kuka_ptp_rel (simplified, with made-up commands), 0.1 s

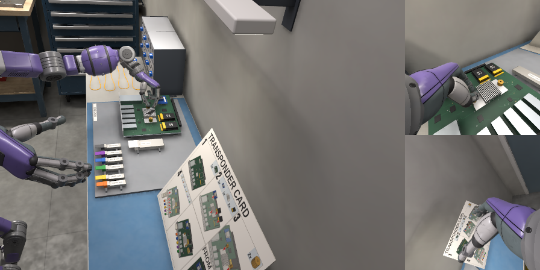R joints 38 75 41 139 -115 95 -42, 421 -356 414, 86 43 -27, 35 -89 -30, 96, tips 15 -12 123, 21 106 124, 4 106 125, -13 107 122. L joints 84 35 -29 44 79 -70 -17, 664 295 57, -10 -44 -89, -97 23 -1, 0, tips 23 -43 120, 15 -63 126, 7 -44 73, -10 -40 66. Torso joints 439. Base. Camera 487 -845 815, 28 74 -61, 96 -27 11

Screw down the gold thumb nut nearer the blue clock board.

R: PTP_REL {A1 -0.01, A2 0.04, A3 -0.07, A4 -0.04, A5 -0.03, A6 -0.07, A7 0.01}
L: PTP_REL {A1 0.08, A2 -0.06, A3 -0.02, A4 -0.17, A5 -0.01, A6 0.00, A7 -0.08}
L: GRIP(16.4)
L: SET_thumb({thumb_x -1.6, thumb_y 2.8, thumb_z 0.4})
